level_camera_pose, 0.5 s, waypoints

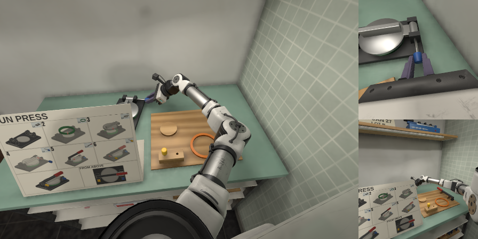R -165 568 646, -78 61 17, 10 -14 99, 20. Base. Camera 608, 0 75 66, 100 0 0
R459642412422561517510486599020 B500500500

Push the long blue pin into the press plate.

R455642412422561517510486598000
